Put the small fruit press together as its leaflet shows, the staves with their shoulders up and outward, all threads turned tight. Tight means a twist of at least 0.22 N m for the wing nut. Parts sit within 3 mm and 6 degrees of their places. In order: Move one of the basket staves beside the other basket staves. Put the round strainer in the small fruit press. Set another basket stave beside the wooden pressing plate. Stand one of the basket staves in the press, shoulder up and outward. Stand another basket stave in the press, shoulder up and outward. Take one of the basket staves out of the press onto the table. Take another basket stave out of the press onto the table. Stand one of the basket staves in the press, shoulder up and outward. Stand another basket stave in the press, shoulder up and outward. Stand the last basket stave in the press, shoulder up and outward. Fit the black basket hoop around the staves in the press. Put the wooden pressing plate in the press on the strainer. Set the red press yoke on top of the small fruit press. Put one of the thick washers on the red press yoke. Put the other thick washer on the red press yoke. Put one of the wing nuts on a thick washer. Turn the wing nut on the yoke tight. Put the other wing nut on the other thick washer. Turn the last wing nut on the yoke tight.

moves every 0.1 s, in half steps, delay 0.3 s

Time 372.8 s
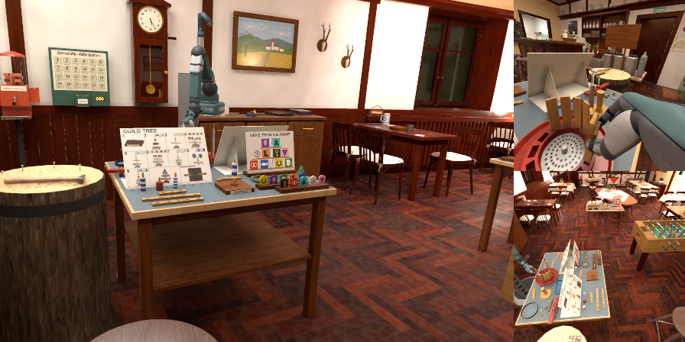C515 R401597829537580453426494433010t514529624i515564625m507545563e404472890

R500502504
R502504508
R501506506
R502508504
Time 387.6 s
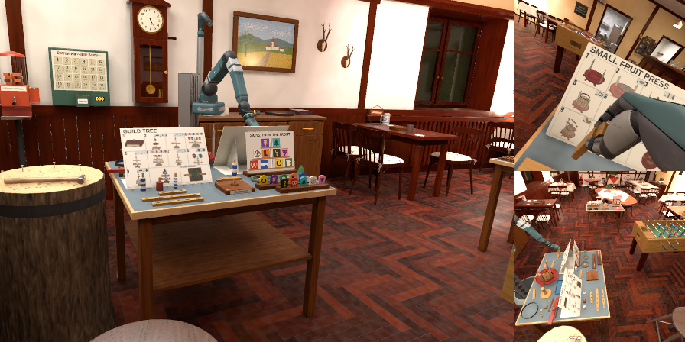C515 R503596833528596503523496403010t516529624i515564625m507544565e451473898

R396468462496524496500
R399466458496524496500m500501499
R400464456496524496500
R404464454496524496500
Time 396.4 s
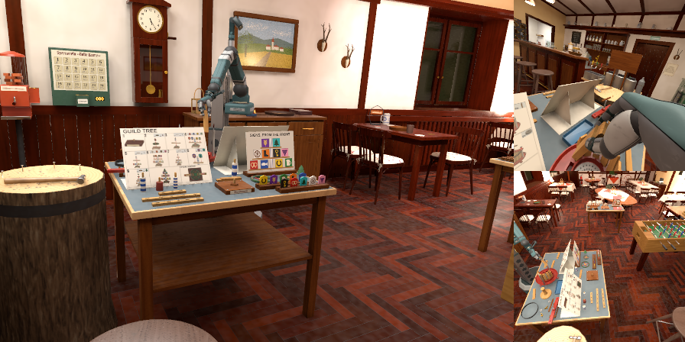C515 R425566819521585452428480434011t516529624i515564625m507545563e453469925

R479576495504500503500
R479572495502500504500
R487562495
R495550494
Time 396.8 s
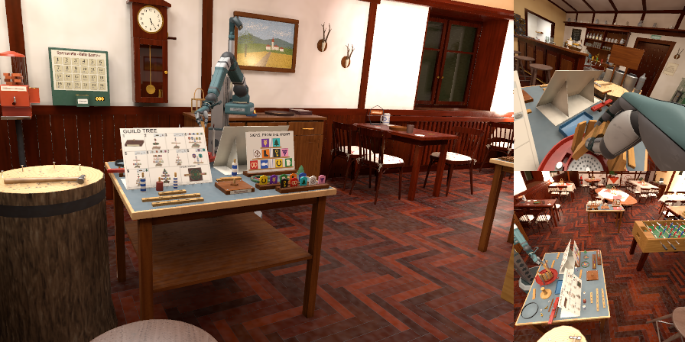C515 R421583817520586453428481434011t516529624i515564625m507545563e449480917

R500544496
R503536496
R502520499
R502506499
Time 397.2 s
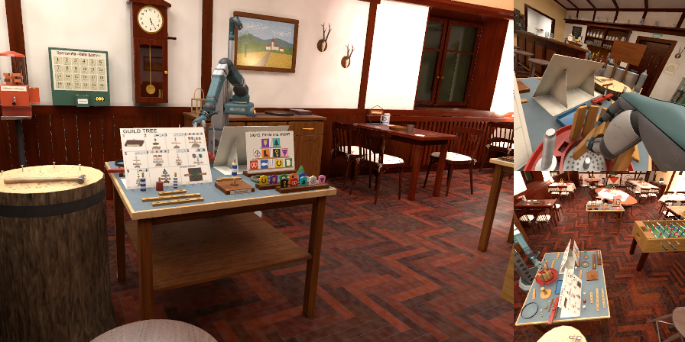C515 R419595815518587454428480434011t516529624i515564625m507545563e446489912

R511498490497500499500
R521496479496500496500
R525496474496500496500
R523496475496498496500
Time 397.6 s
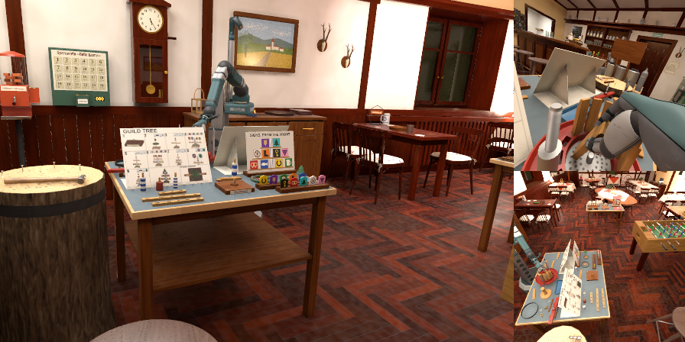C515 R419599815519586453428480434011t516529624i515564625m507545563e447491910

R522496476496498496500
R521494479
R512482488497500499500
R504470498497500499500
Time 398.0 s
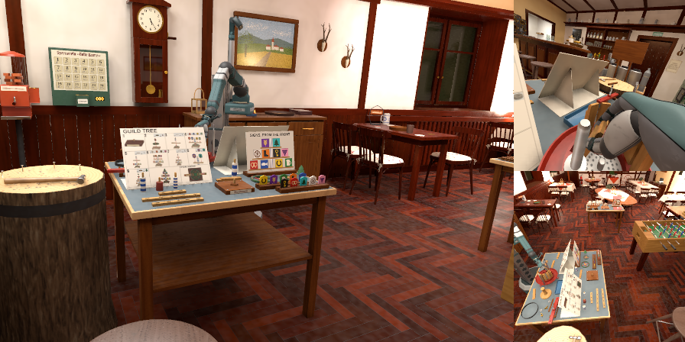C515 R425598809522584451428480434011t515529624i515564625m507545563e449493909

R501462502
R503464501
R505470497
R508480498
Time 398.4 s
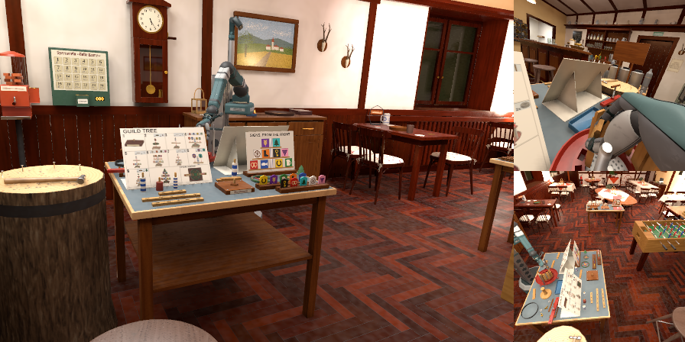C515 R427594807523583450428480434011t515529624i515564625m507545563e450490910

R505488497
R504494498
R502496499
hold
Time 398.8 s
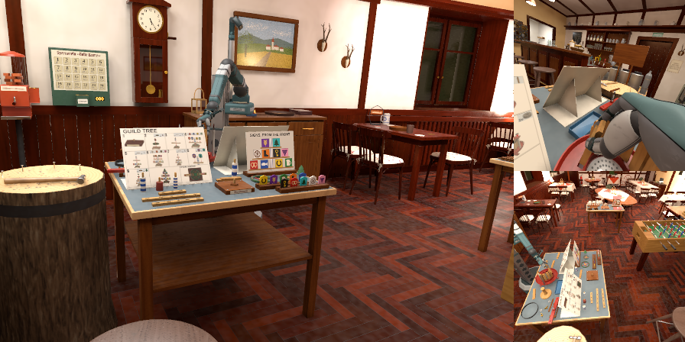C515 R428588807524583450428480434010t516529624i515564625m507545563e451487911

hold
hold
hold
R498512496
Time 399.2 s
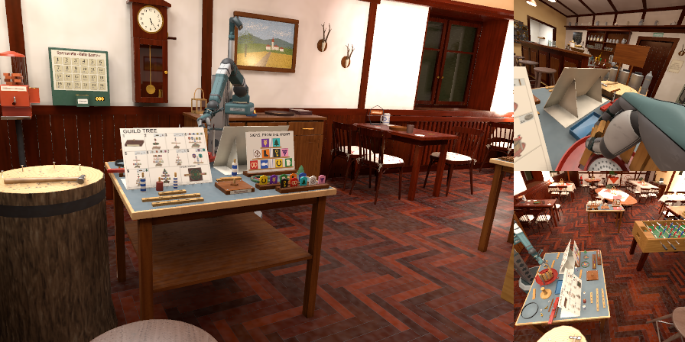C515 R428588807524583450428480433010t515530624i515564625m507545563e451486912

R497522495
R496526493
R496522493
R497518495
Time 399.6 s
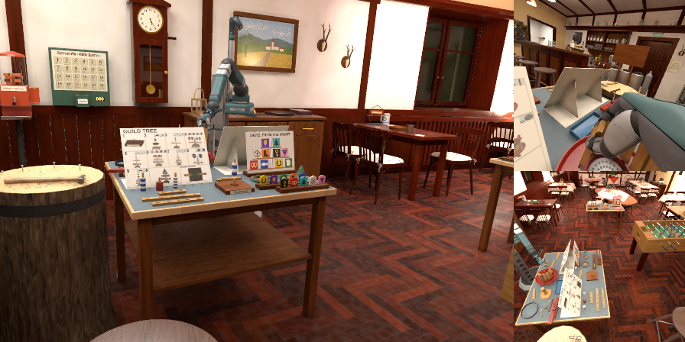C515 R428589806524583450428480433009t515530624i515563625m507545563e451489910

R496512496
R496506497
hold
R499500503
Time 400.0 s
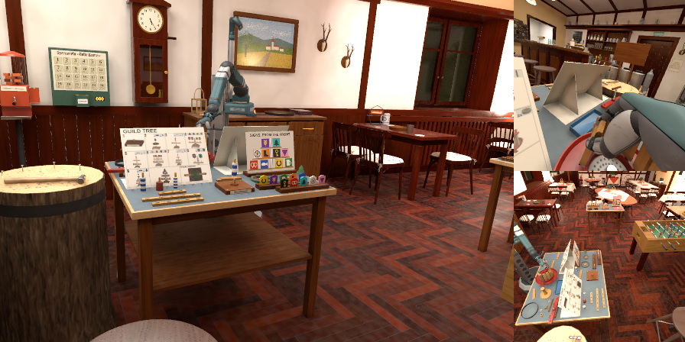C515 R427594805524583450428480433009t515530624i515563625m507545563e450492909

R497500504499502498500
R496502502
R498504501500500500500
R503502505
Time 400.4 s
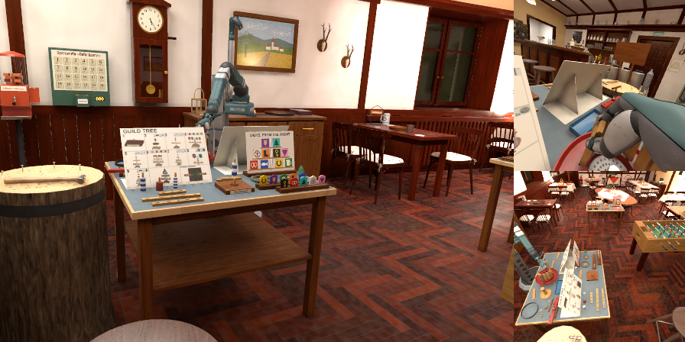C515 R427594805523583449428480434009t515530624i515563625m507545563e450493909

R508500507
R507500505
R501504502
R500508500
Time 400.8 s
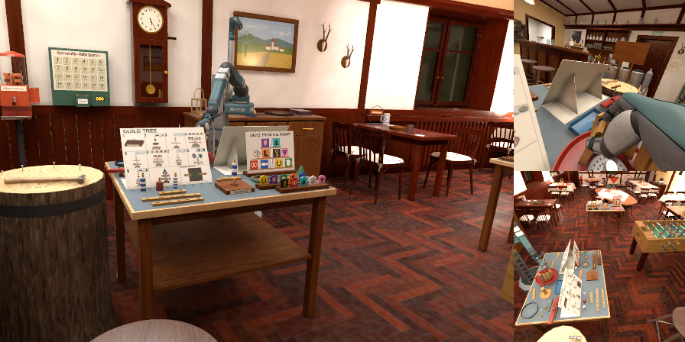C515 R427595806524583449428480434009t515530624i515563625m507545563e450492909

R502508499
R505502488504500498500
R507502479506500495500
R506504472510500493500
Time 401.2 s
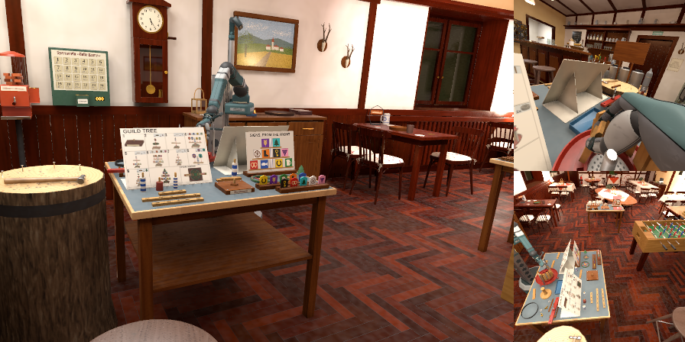C515 R427596806524583449428480434009t515530624i515563625m507545563e450493908

R505504473512500492500
R502502481511500495500
R498502487507500496500
R499502494504500498500
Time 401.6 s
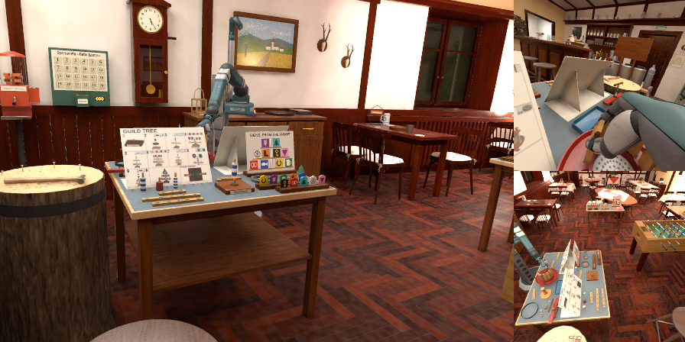C515 R428597802527585454427487433010t515529624i515563625m507545563e451496907

R500502496502500499500
hold
hold
hold
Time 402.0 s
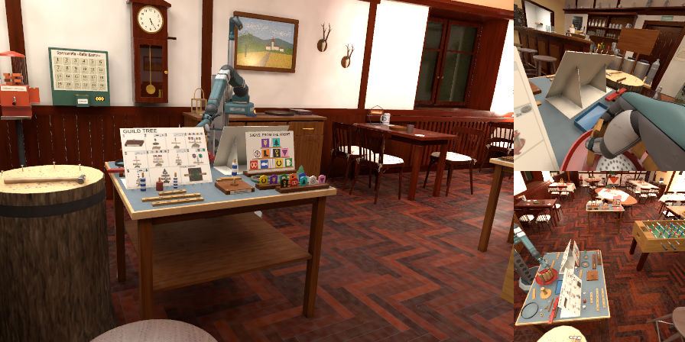C515 R428598799529586458427492433011t515529624i515564625m507545563e451498906

R498500496505500497500
R496502493510500497500
R495504494510500497500
R496504496510500497500t501515496i502486496
